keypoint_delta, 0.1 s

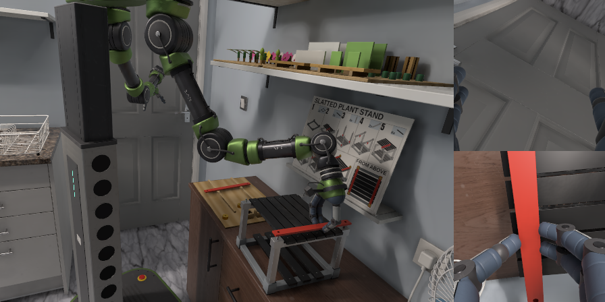R 324 456 742, -3 100 1, -35 -3 94, 17, tips 0 -17 145, 12 17 147, -12 17 147. L -469 360 1946, 1 88 48, -74 33 -59, 126, tips 0 75 145, 12 -74 147, -12 -74 147. Base. Camera 1471, 3 32 95, 100 -8 0

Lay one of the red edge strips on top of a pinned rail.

R500508500494499514504500487t500512496i500489496m500490497 L500500500 B500500500
